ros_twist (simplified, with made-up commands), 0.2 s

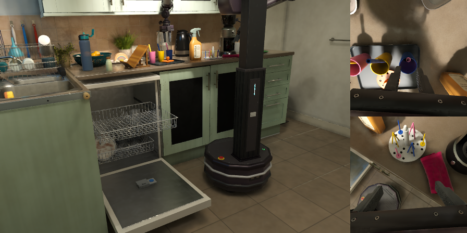R 402 -196 1060, 35 36 -86, 72 -70 0, 110. L 579 352 1081, 1 -3 -100, 18 -98 4, 32. Base. Camera -1645 1081 1219, 89 -31 -33, -34 -94 -3

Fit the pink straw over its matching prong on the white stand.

right_twist: {linear: {x: 0.001, y: -0.003, z: -0.001}, angular: {x: 0.00, y: 0.00, z: 0.00}}
right_gripper: {position: 0.110}
left_twist: {linear: {x: 0.023, y: 0.005, z: -0.091}, angular: {x: 0.00, y: 0.00, z: 0.00}}
left_gripper: {position: 0.032}
cmd_vel: {linear: {x: 0.000, y: 0.000}, angular: {z: 0.00}}
